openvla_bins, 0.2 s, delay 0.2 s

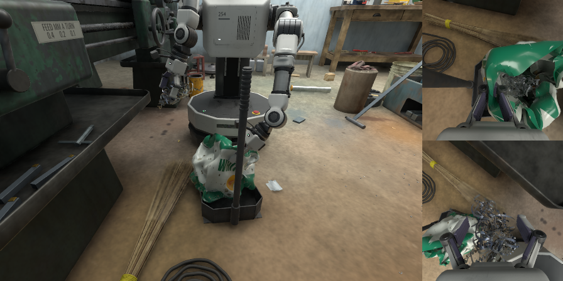R -178 -197 831, -39 85 36, -54 -53 66, 91. L 82 69 791, -67 67 31, -11 -51 85, 1. Camera 733, 0 -86 -52

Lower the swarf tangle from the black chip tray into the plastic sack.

146 142 129 122 138 110 217 128 128 128 128 128 128 1
